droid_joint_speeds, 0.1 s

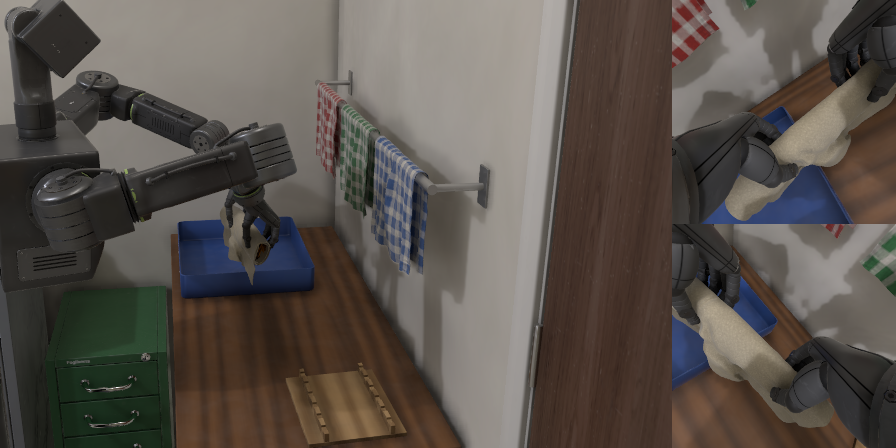R joints 104 8 -109 97 79 -63 95, 473 93 168, -26 13 -96, 96 5 -26, 11, tips 13 28 103, 18 52 105, 3 52 104, -10 50 103, -23 52 92. L joints 114 61 -123 115 85 -52 47, 482 223 170, -27 -10 -96, -95 19 25, 14, tips 13 -27 104, 18 -56 105, 3 -53 105, -11 -50 102, -23 -53 92. Torso joints 702. Base. Camera -91 -1428 781, 42 84 -33, 90 -44 2

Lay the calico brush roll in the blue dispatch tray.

[0.00, -0.01, 0.00, -0.01, 0.00, 0.00, 0.00, 0.99, 0.000, 0.000, 0.000, 0.000, 0.000, 0.000, 0.000, 0.000, 0.000, 0.000, 0.000, 0.000, 0.000, 0.000, 0.000, 0.00, 0.01, 0.00, -0.01, 0.01, 0.00, -0.01, 1.00, 0.000, 0.000, 0.000, 0.000, 0.000, 0.000, 0.000, 0.000, 0.000, 0.000, 0.000, 0.000, 0.000, 0.000, 0.000, 0.000, 0.020, -0.004, 0.08]
